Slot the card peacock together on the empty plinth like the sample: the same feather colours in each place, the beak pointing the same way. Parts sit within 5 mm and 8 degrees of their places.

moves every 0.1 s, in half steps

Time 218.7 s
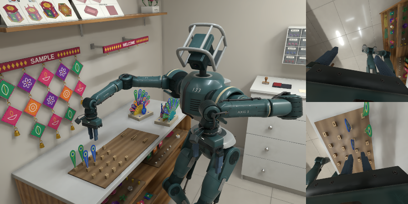C522 R408677550498600497413500549024e454612611 L546642438500600500449500586110e620590450

R491522463
R494518487
hold
R500500500
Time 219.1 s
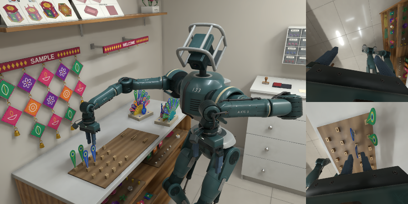C522 R407680545498600497413500549024e454614605 L546642438500600500449500586110e620590450

hold
hold
hold
R503518500
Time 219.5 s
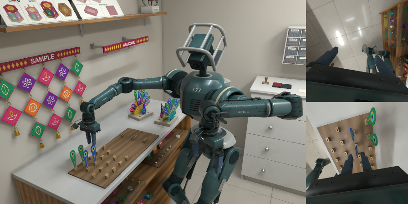C522 R407680545498600497413500549024e454614605 L546642438499600500449500586110e620590450

R507536499501500502500
R506544498
R502538499
R500528500
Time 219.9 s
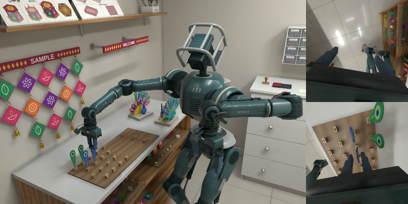C522 R408688544497600497413499549024e454617604 L546642438499600500449500586110e620590450

R500520500
R500510500
hold
R500502500
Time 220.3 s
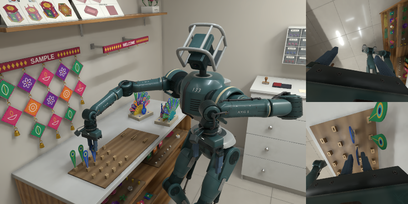C522 R408690544497600497413499548024e454619604 L546642438499600500449500586110e620590450

R500502500498500501476
hold
hold
hold
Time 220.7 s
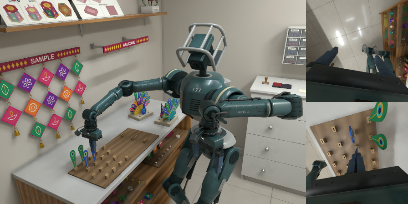C522 R408690544497600497413499548002e454619605 L546642438499600500449500586110e620590450

hold
hold
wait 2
R500474500
R500450503
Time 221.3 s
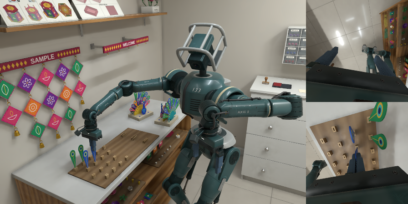C522 R408690544497600497413499548001e454618605 L546642438500600500449500586110e620590450

R504436515
R509442534502502499500
R513454567503502497500
R519470595503504497500
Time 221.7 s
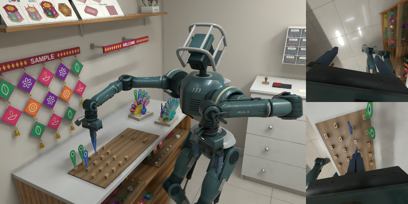C522 R409677551497600498413499549001e454611614 L546642438499600500449500586110e620590450

R523480612503504497500e510476612
R524484614503504497500
R524484614505504496500
R524488614505504496500
